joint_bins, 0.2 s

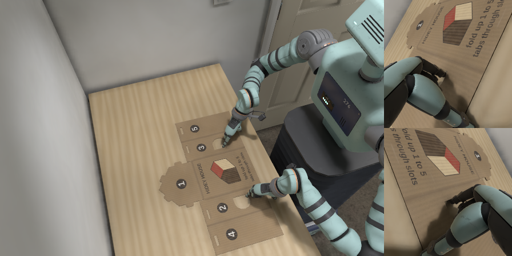R joints 19 37 -31 130 61 -107 62, 373 -148 15, -12 -6 -99, 90 41 -13, 61, tips 13 -11 103, 13 90 103, 5 36 63. L joints 32 46 -48 130 59 -98 76, 370 122 15, -12 5 -99, -90 42 13, 60, tips 13 11 103, 12 -88 104, 5 -36 63. Torso joints 253. Base. Camera 734 446 1080, -17 -54 -83, -95 31 -1

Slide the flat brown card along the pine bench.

121 125 119 142 121 117 142 192 128 128 128 128 128 128 128 128 128 117 137 128 143 123 127 133 187 128 128 128 128 128 128 128 128 128 128 128 128 128
